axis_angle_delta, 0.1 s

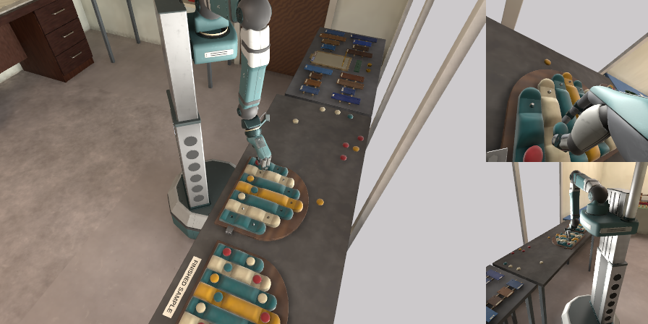R 145 -421 69, 1 0 -100, 15 -99 0, 13, tips 15 27 125, 15 65 125, 7 44 70. Base. Camera -189 -1177 997, 21 64 -74, 96 -29 2

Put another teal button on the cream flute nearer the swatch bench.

position: -0.7 -0.6 -0.9; rotation: -0.49 0.59 -0.64 0.7; gripper: 0.0; thumb: 0.0 0.4 -0.1; index: 0.0 -0.3 -0.1; middle: 0.0 0.0 0.1
